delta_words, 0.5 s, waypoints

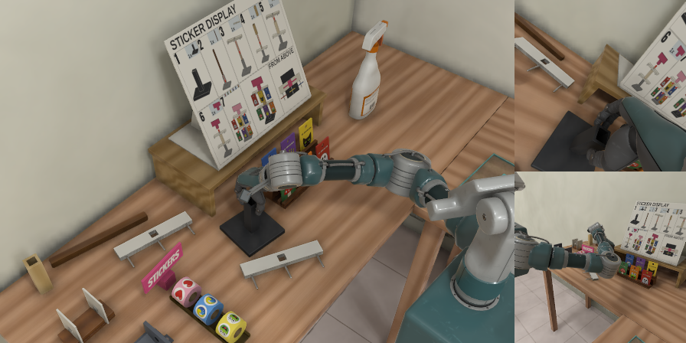R -22 1102 950, 0 100 0, -64 0 77, 37, tips 14 20 125, 24 72 126, 6 72 125, -10 41 58, -22 41 52. Base. Camera 1209, 0 72 70, 100 1 0

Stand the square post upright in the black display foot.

R up 14 near 1 tipaway 0 open 12t501494500i500507500m500507500r500499506l501499506 B500500500
